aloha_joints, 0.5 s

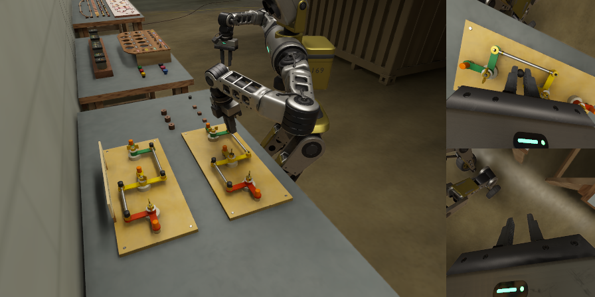R joints 129 89 -119 137 -82 97 -18, 280 -321 962, 0 0 -100, 91 -41 0, 28. L joints 71 86 -65 133 -73 97 -99, 259 294 948, -21 -14 -97, -54 84 -1, 14. Torso joints 374. Base. Camera 270 1192 1496, 2 -82 -58, -100 -1 -1
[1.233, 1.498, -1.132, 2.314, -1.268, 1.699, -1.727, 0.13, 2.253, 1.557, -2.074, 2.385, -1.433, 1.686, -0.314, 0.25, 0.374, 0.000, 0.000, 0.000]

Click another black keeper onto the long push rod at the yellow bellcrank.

[1.218, 1.887, -1.260, 2.341, -1.292, 1.603, -2.091, 0.06, 2.252, 1.555, -2.074, 2.384, -1.434, 1.686, -0.314, 0.25, 0.374, 0.000, 0.000, 0.000]
